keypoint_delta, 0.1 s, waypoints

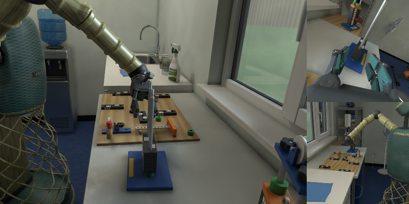R -16 335 801, 19 46 -87, -96 -10 -27, 58. Base. Camera 494, 1 35 94, 100 -4 0

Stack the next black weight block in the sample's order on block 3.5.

R462495591526520537546500499 B500500500
